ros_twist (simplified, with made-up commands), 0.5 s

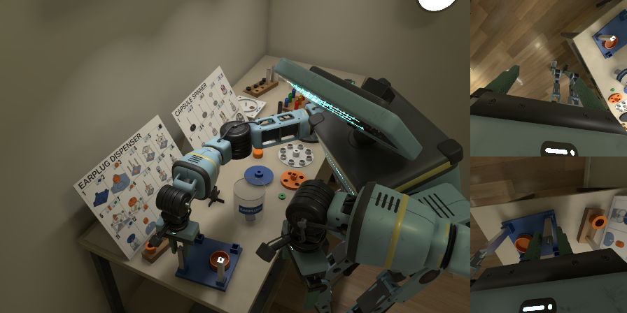R 613 -19 114, -1 0 -100, 83 -55 0, 28. L 398 291 356, 0 -1 -100, 0 -100 1, 110. Base. Camera 635 709 1048, -19 -75 -63, -97 24 1

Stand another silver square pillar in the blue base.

right_twist: {linear: {x: -0.017, y: -0.039, z: 0.115}, angular: {x: 0.00, y: 0.00, z: -0.03}}
right_gripper: {position: 0.034}
left_twist: {linear: {x: 0.000, y: 0.000, z: 0.000}, angular: {x: 0.00, y: 0.00, z: 0.00}}
left_gripper: {position: 0.110}
cmd_vel: {linear: {x: 0.000, y: 0.000}, angular: {z: 0.000}}
